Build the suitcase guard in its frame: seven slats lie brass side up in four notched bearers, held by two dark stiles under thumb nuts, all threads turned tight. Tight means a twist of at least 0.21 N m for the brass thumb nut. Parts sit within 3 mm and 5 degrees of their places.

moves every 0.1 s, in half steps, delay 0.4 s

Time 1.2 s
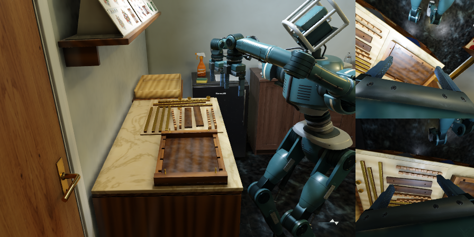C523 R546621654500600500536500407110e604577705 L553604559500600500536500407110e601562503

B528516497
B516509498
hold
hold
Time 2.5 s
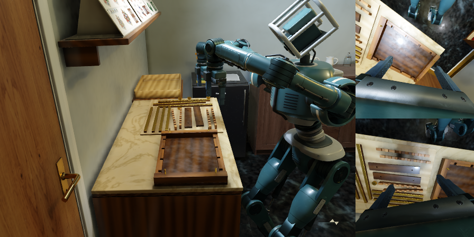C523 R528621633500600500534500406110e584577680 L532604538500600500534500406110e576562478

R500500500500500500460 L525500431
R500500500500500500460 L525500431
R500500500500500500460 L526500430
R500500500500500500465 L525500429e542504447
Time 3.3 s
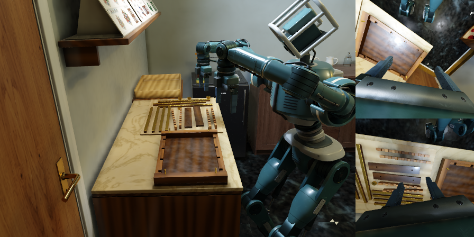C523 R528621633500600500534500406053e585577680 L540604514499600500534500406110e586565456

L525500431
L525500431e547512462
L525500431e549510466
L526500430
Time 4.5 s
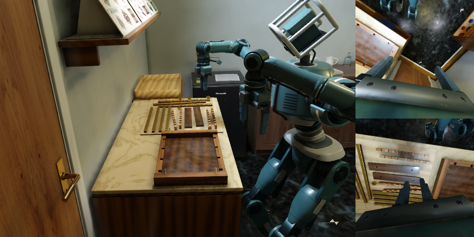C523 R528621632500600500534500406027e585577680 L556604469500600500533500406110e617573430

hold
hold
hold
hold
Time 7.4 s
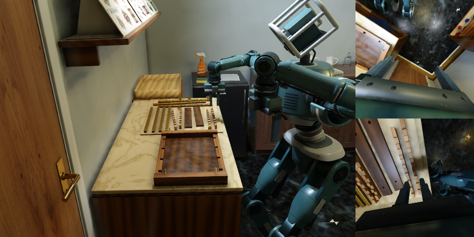C523 R543649641500600500600500499027e603595685 L560604457500600500533500406110e624574428

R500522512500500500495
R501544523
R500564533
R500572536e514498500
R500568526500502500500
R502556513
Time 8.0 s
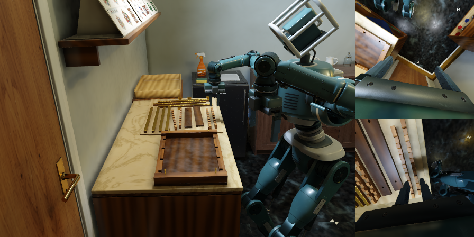C523 R543651641500600500600500499024e603595685 L560604457500600500533500406110e624574428

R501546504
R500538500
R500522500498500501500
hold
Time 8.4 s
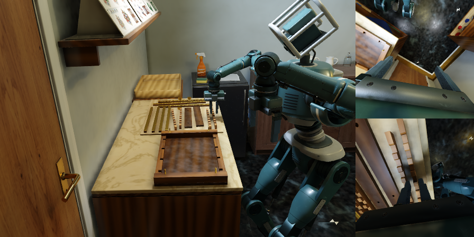C523 R543663648500600500600500499022e606594685 L560604457500600500534500406110e624575428

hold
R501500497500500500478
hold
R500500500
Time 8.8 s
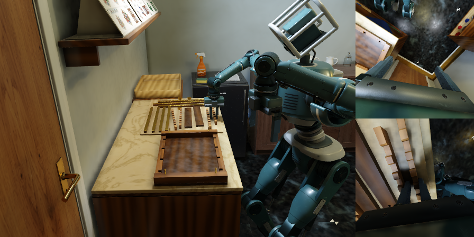C523 R543673648500600499600500498022e603594685 L560604457500600500533500406110e624575428

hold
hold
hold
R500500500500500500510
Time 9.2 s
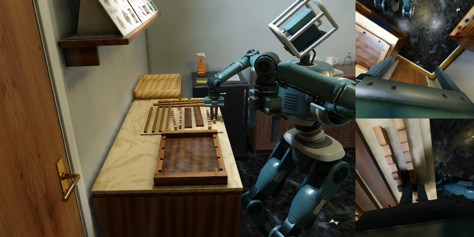C523 R543673648500600499600500498012e603594685 L560604457500600500533500406110e624575428

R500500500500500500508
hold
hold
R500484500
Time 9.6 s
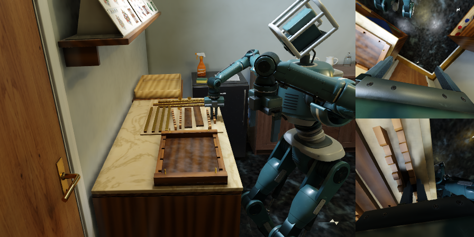C523 R543673648500600499600500498012e603594685 L560604457500600500533500406110e624575428

R500458500
R500432507500500500508e526504500
R499416517e531504499
R498426530e531504499
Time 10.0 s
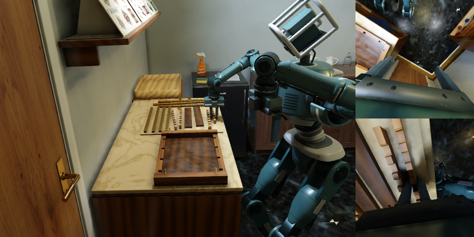C523 R543673648500600499600500498019e603594685 L560604458500600500533500406110e624575428

R500458540502500499500
R500484536
R499494520
R499498510
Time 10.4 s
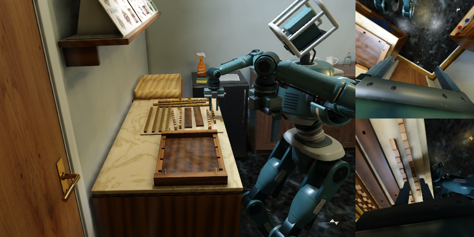C523 R543658651499600499600501499027e608594685 L560604458500600500533500406110e624574427

hold
hold
hold
R500524519500500500495
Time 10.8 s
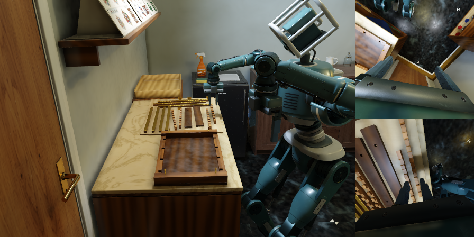C523 R543654657500600499600500499027e612594685 L560604458500600500534500406110e624574428

R502550537
R502566539
R502566529e500504500
R502560513e494508502
R501548504
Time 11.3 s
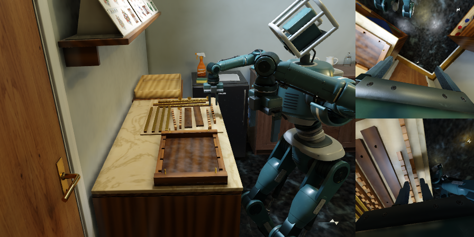C523 R543656658500600500600500499025e612594684 L560604457500600500533500406110e624574428

R498526501
hold
hold
R502500499500500500478
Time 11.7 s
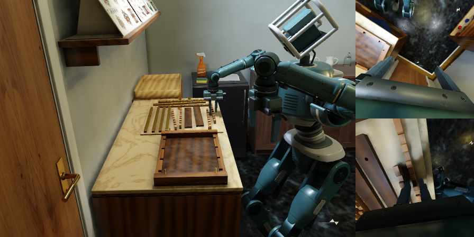C523 R543668665500600499600500498022e612594684 L560604457500600500534500406110e624575428

hold
hold
hold
hold
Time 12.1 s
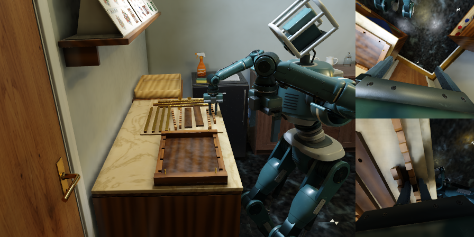C523 R543673665500600499600500498022e611594685 L560604457500600500533500406110e624574428

hold
R500470500
R500436500
R497412495500502500500
R495404484500504500500e509502499
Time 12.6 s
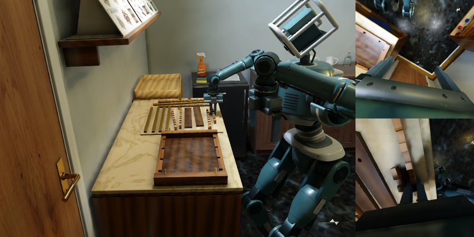C523 R543673665500600499600500498011e611594685 L560604457500600500534500406110e624574428

R488422455500512500500e482506502
R481448424500522500500e453506504
R475472402499528498500e431508507
R475492395499530498500
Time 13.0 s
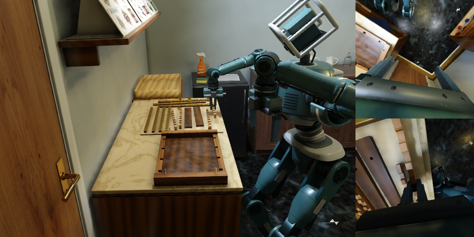C523 R543662664500600500600500498011e614593684 L560604457500600500534500406110e624574428

R473500393500530500500
R473500393498530501500
R473500393498530501500
R473500393498530501500
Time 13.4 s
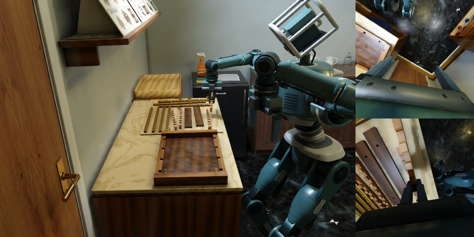C523 R540649650500600500599500484011e606595685 L560604457500600500533500406110e624574428

R475500395498530501500
R475500395497532499500
R475500395499532498500
R475500395500530500500e397512429
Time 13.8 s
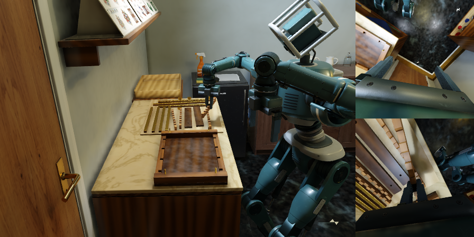C523 R534649628500600500593500463011e584597683 L560604458500600500534500406110e624574428

R473500393498530501500e406506421
R475500395498530501500e416508419
R475500395498530501500e423506411
R475500395500530500500
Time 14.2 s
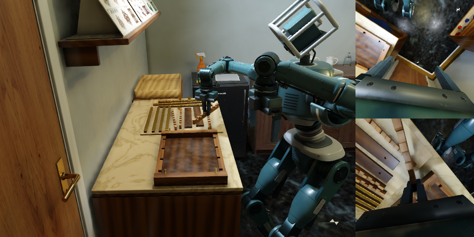C523 R528649605500600500582500443011e560600672 L560604458500600500533500406110e624574428

R475498395498530501500
R475500395498530501500
R475500395498530501500
R475500395500530500500
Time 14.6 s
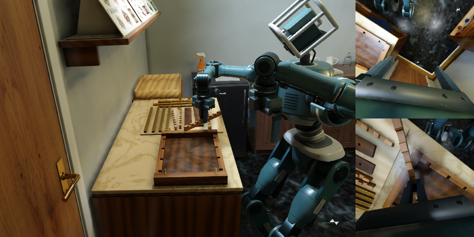C523 R522649583500600500567500426011e541602654 L560604457500600500534500406110e624575428

R475500395500530500500e474496398
R473500396498530501500e482492399
R473500396499530503500
R473500396499530503500
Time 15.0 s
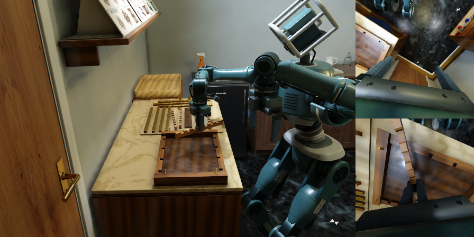C523 R517649560500600500549500413011e530603633 L560604458500600500533500406110e624574428

R473500396498530501500
R471500397498530501500
R473504400498530501500
R476510411499526503500
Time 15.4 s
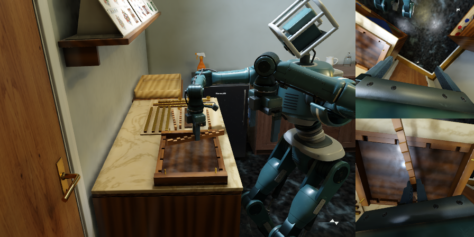C523 R512649540501600500531500405011e525602610 L560604458500600500533500406110e624574428

R483522444499516503500
R491532479
R494526499
R498514501
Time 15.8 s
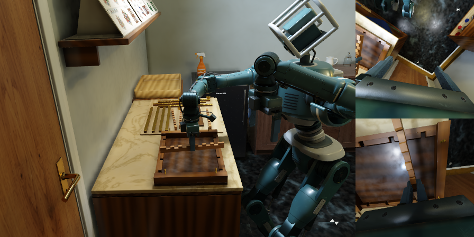C523 R506649515501600500506500400011e528602586 L560604457500600500533500406110e624574428

hold
hold
hold
hold
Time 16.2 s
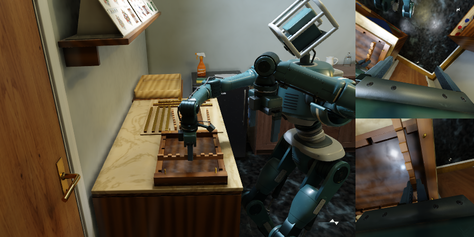C523 R503654508500600500499500400011e532604577 L560604458500600500533500406110e624574428

hold
R500514500498500497500
R501530502498502494500
R501540502500502493500e503514493
R503542501500500493500
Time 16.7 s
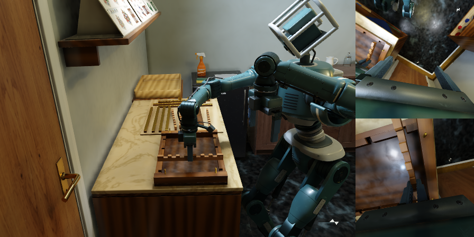C523 R503655508500600500499500400011e532604577 L560604457500600500533500406110e624574428

R502536499
R500530500
R497520499
R494512502
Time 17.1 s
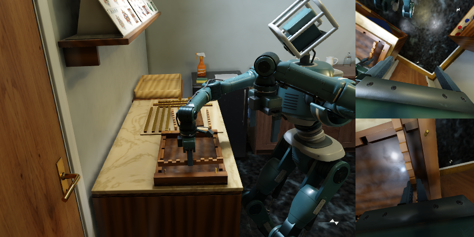C523 R503660508503600500498500400011e532606576 L560604458500600500534500406110e624575428

R496510501499500503500
R498514501499500506500
R500518500500500507500
R502520499500500507500
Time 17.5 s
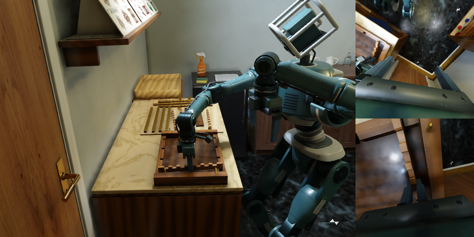C523 R503667508505600499498500400011e533609575 L560604457500600500534500406110e624575428

R502514499
hold
hold
R501504502500500500511
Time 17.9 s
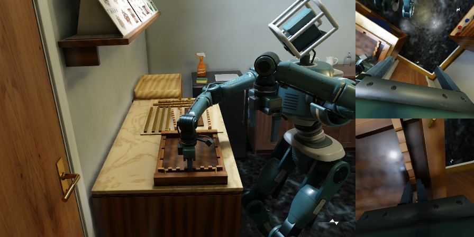C523 R503670508501600499498499400011e533611576 L560604458500600500533500406110e624575428

hold
hold
R500500500
R500484500
R500454500
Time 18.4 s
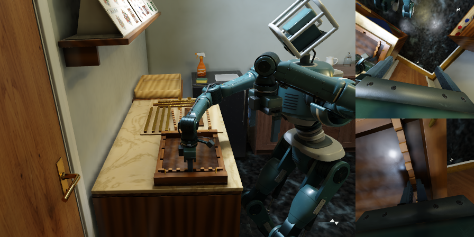C523 R503671508500600499498499400011e533612577 L560604458500600500533500406110e624575428

R499424503500498500500
R502406511500496500500e487448513
R507414536500488500516
R514440570502476499500
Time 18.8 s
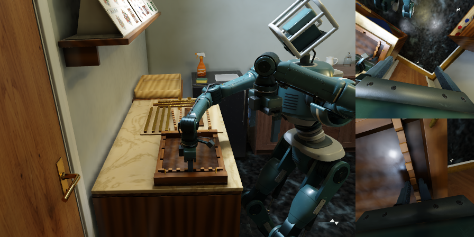C523 R503671508500600499498499400022e533611577 L560604457500600500533500406110e624575428

R521470594502468499500
R524488603500464500500
R527500607500462500500
R528502608502462499500
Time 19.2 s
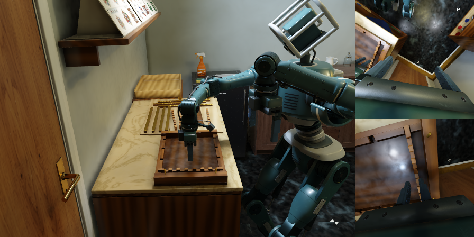C523 R504653511500600499503499400025e530602582 L560604457500600500533500406110e624574428

R526502610501462497500e506498608
R525502608501462497500
R528502608502462499500
R528502608502462499500
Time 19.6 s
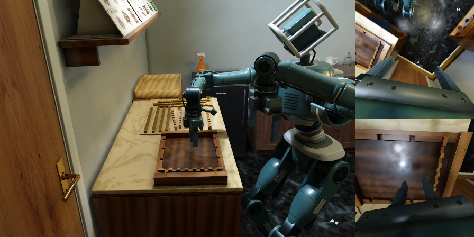C523 R509649532499600499528499404038e525602605 L560604458500600500533500406110e624574428

R525502608502462499500
R525502608502462499500
R526502610501462497500
R526502610501462497500
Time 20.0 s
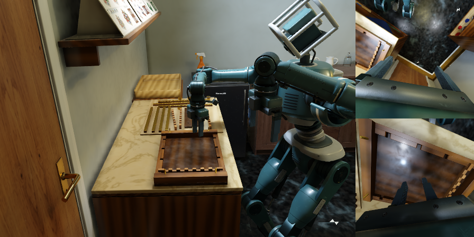C523 R515649555499600499553500415038e528602629 L560604458500600500533500406110e624575428

R525502608500462500500
R527500607500462500500
R525500608502462499500
R525500608502464499500
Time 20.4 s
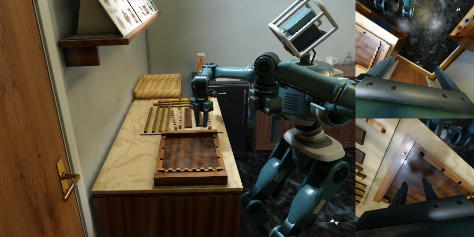C523 R520649579500600499574500433038e539603651 L560604457500600500533500406110e624575428

R525502608503464501500
R525502608503462501500
R525500608500462500500
R525500605500462500500e607486533
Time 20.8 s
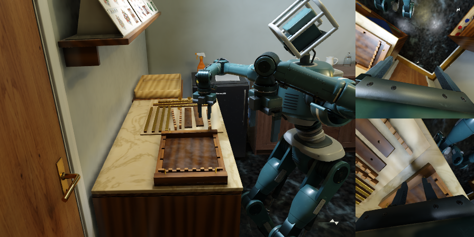C523 R526649602500600499590500457038e557601670 L560604458500600500533500406110e624575428

R520508585502470499500
R511524550502482499500
R505528523502492499500
R502516506
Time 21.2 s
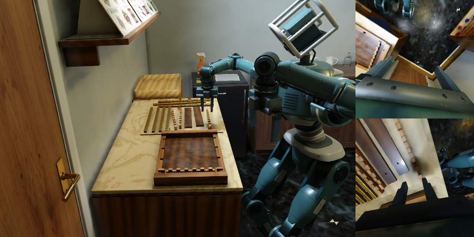C523 R532649625500600499599500483038e580597682 L560604457500600500533500406110e624575428

R501506502
hold
hold
hold
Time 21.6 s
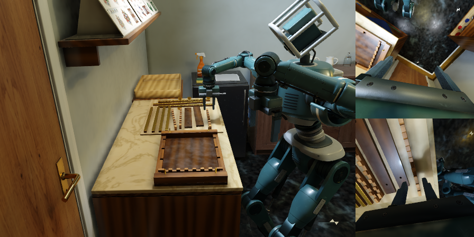C523 R535653637500600499600500498038e592595684 L560604457500600500533500406110e624574428

R499524520500500500484
R499550539
R502564539
R502566529
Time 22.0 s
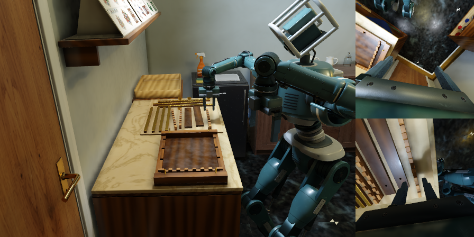C523 R535654637500600500600500498038e593595684 L560604457500600500534500406110e624574428

R501560516
R501548504
R500526500
R500508500
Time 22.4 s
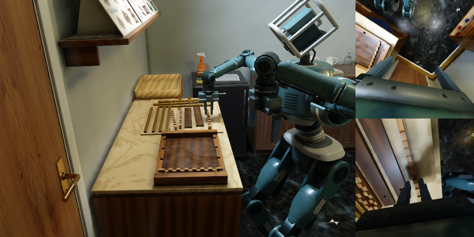C523 R535665644500600499600500498022e595594685 L560604458500600500533500406110e624574428

hold
R500500500500500500478
hold
hold
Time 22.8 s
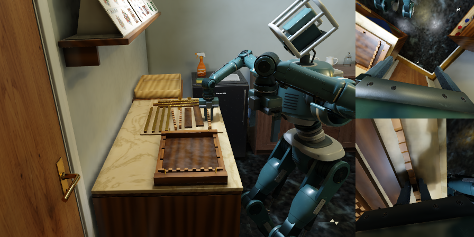C523 R535673645500600499600500498022e593594684 L560604458500600500533500406110e624574428

hold
hold
hold
R500468500e517506504
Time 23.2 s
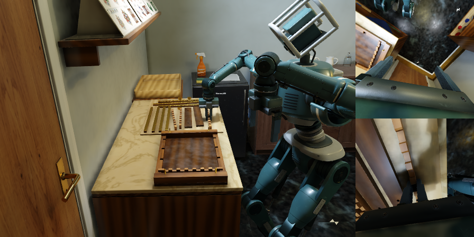C523 R535673645500600499600500498012e593594684 L560604457500600500533500406110e624574428

R499436498
R498412494500502500500
R495404484500506500500
R487420454500518500500
R479448423500530500500
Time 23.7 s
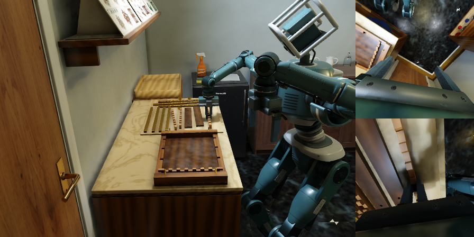C523 R535668645500600499600500498011e595594685 L560604458500600500534500406110e624575428

R472476401500538500500
R472492394499542498500
R472500392499542498500
R471500393498542501500
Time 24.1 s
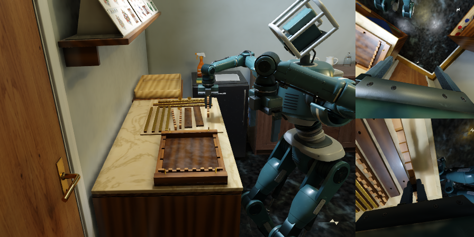C523 R533651638499600500599500489011e594595685 L560604458500600500533500406110e624575428

R471500393498544501500
R473500393500544500500e400512434
R473500393500542500500e406506425
R471498393498542501500e415502421
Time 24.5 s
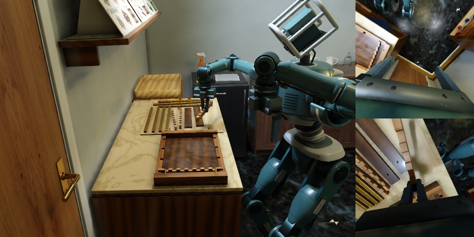C523 R527649616500600500591500460011e572598679 L560604458500600500533500406110e624575428

R472500394498542501500e423508411
R472500394500542500500e430510407
R473500393498542501500e440506403
R472500394498542501500e448502402
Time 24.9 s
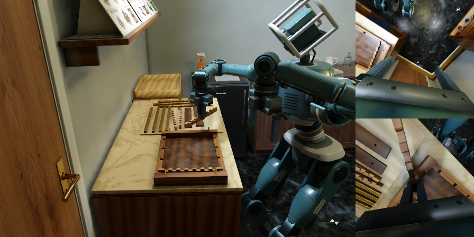C523 R521649593500600500574500433011e550601664 L560604457500600500533500406110e624574428

R472498394498542501500
R472500394498544501500
R470500395498544501500
R471500397498542501500
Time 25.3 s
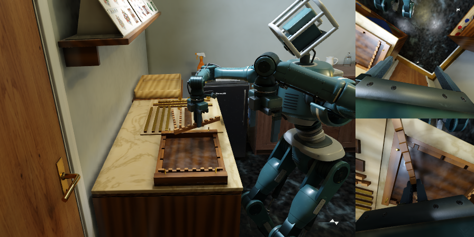C523 R514649570500600500550500413011e535603645 L560604457500600500534500406110e624574428

R472504399500540500500
R474508409500536500500
R482522443499522503500e501504442
R491532479499510503500e502506484
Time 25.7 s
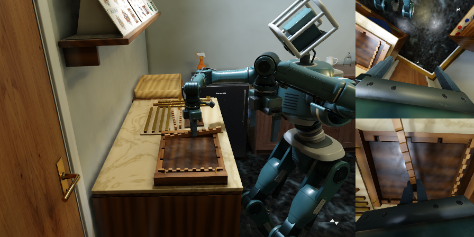C523 R508649548500600500520500402011e527603622 L560604457500600500533500406110e624574428

R497526499
R498512501
hold
R500502500
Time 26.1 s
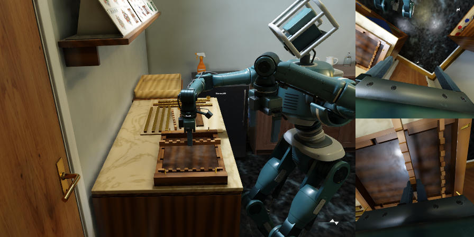C523 R504652532500600500499500400011e525604603 L560604457500600500534500406110e624574428

hold
hold
hold
hold
R501514502499500498500
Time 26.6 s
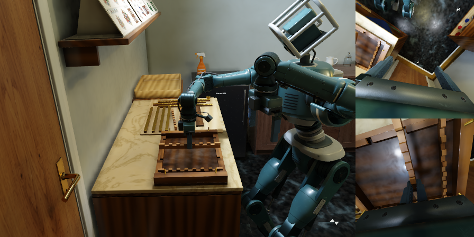C523 R504654532500600500498500400011e526605603 L560604457500600500533500406110e624575428

R503530501498500494500
R503542501499500491500
R502542499500500493500
R502538499
R500530500
R497520502
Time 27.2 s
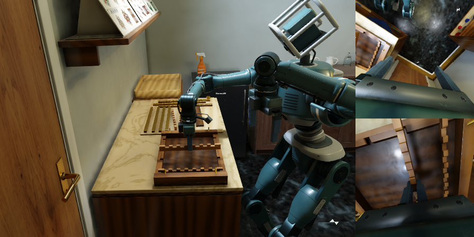C523 R504658532502600499498499400011e526607603 L560604458500600500533500406110e624575428

R493512500498500501500
R496510501499500503500
R500514500501500504500
R500520500499500506500
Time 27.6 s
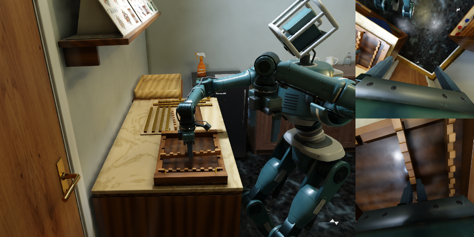C523 R504666532505600500498500400011e526611602 L560604457500600500533500406110e624575428

R502522499500500507500
R503514501
hold
hold
